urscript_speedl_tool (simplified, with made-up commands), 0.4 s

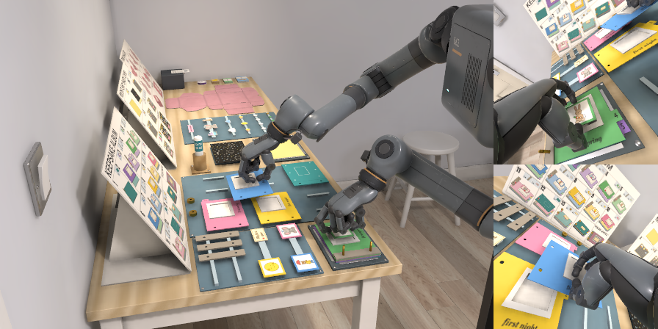R 4 595 1175, -3 100 -1, -100 -3 0, 0, tips 17 36 108, 25 54 110, 6 45 64, -14 43 57. L 201 629 960, 0 100 0, 95 0 33, 25, tips 17 -18 108, 27 -75 109, 6 -45 64, -14 -43 57. Base. Camera 649, -1 42 91, 100 3 0

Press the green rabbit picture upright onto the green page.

right: speedl(in_tool([0.000, 0.000, 0.000, 0.00, 0.00, 0.00]), a=5)
right: rq_move(255)
right: set_thumb([0.000, 0.000, 0.000])
right: set_index([0.000, 0.000, 0.000])
right: set_middle([0.000, 0.000, 0.000])
right: set_ring([0.000, 0.000, 0.000])
left: speedl(in_tool([-0.005, 0.000, 0.006, -0.01, 0.11, -0.02]), a=5)
left: rq_move(228)
left: set_thumb([0.000, 0.000, 0.000])
left: set_index([0.000, 0.000, 0.000])
left: set_middle([0.000, 0.000, 0.000])
left: set_ring([0.000, 0.000, 0.000])
set_base([0.000, 0.000, 0.000])
